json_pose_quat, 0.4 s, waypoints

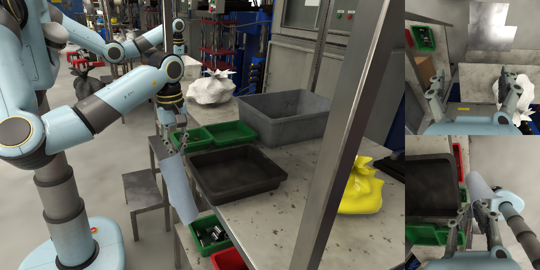R 396 -442 130, 8 -4 -100, -100 0 -8, 3. L 615 241 166, 0 0 -100, 0 100 0, 104. Camera 226 -1023 497, 34 82 -46, 93 -38 1
{"right": {"position": [0.396, -0.442, 0.130], "rotation": [0.015, -0.705, 0.707, -0.041], "gripper": 0.003}, "left": {"position": [0.615, 0.241, 0.166], "rotation": [0.000, 0.000, -1.000, 0.000], "gripper": 0.104}}

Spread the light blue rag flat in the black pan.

{"right": {"gripper": 0.000}}
